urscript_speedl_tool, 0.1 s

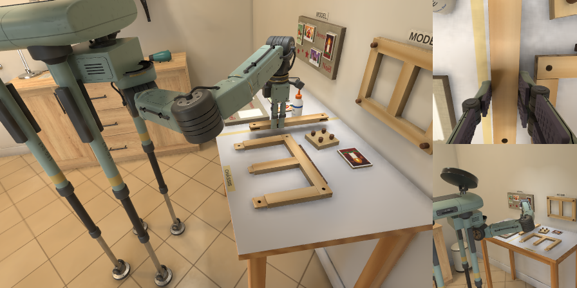R 169 428 716, 0 100 0, 9 0 -100, 31. Base. Camera 478, -6 58 81, 99 10 0

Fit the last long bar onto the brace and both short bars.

speedl(in_tool([-0.111, 0.100, -0.063, 0.01, 0.00, 0.94]), a=5)
rq_move(254)
set_base([0.000, 0.000, 0.00])
